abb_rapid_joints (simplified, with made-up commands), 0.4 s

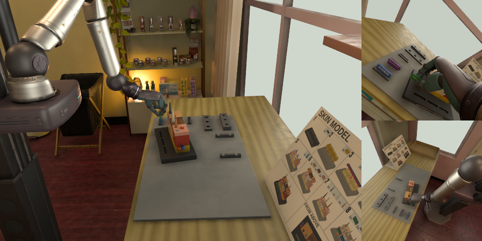R joints -63 56 -10 119 44 -44 3, 412 309 107, 28 6 -96, 94 20 28, 2, tips 16 37 124, 24 55 125, 7 53 125, -10 41 57, -22 41 52. Torso joints 858. Base. Camera 516 -834 615, -1 90 -43, 100 -1 -4
MoveAbsJ [-63.0,55.9,-9.9,119.4,43.8,-44.2,2.9], v10, fine, tool0;
g_MoveTo 1.6;
Set_thumb [15.5,37.3,124.2];
Set_index [23.8,54.5,125.1];
Set_middle [6.7,53.2,125.2];
Set_ring [-10.2,41.2,56.9];
Set_little [-21.6,41.2,51.5];
Set_torso [857.7];
Set_base [0.0,0.0,0.0];

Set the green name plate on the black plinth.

MoveAbsJ [-59.7,64.6,-9.2,124.6,37.3,-59.1,14.2], v200, fine, tool0;
g_MoveTo 0.0;
Set_thumb [16.4,47.6,120.8];
Set_index [22.8,49.9,123.3];
Set_middle [5.5,48.0,122.7];
Set_ring [-10.4,41.4,56.8];
Set_little [-21.4,41.6,51.0];
Set_base [-0.1,0.0,0.0];
